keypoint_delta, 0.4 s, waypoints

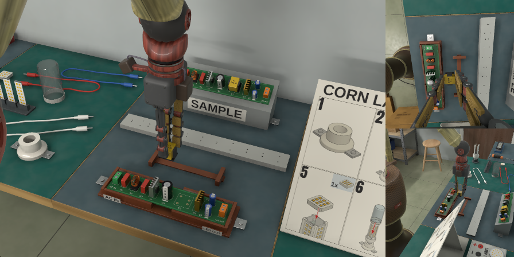R -40 558 642, 0 100 1, 35 -1 94, 29. Camera 1520, 1 63 78, 100 -2 0

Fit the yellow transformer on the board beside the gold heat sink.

R530516425501499501498500493
